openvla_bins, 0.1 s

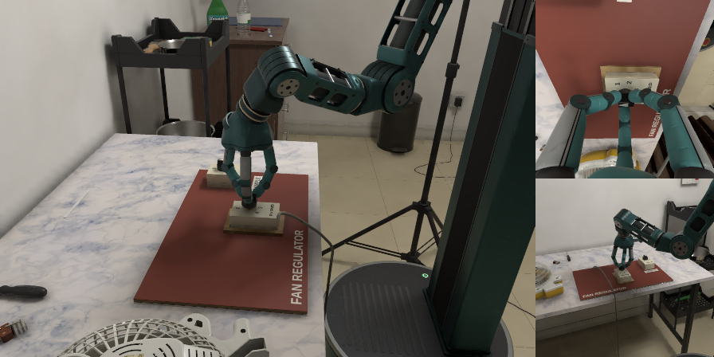R -37 27 818, 1 93 38, 83 20 -51, 15, tips 0 -15 151, 14 8 151, -15 9 152. Camera 1186, 1 -88 -47

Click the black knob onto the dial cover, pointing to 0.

127 128 129 123 132 121 1 128 128 128 128 128 128 128 128 128
